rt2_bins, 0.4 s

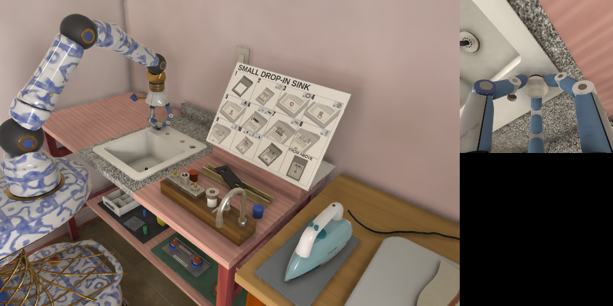R 559 29 758, -2 2 -100, 93 36 -1, 30, tips 0 -23 145, 19 11 146, -20 12 146. Base. Camera -181 -942 1340, 68 53 -51, 65 -76 6

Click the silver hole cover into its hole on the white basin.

0 128 128 123 128 128 128 229 128 128 128 128 128 128 128 128 128 128 128 128
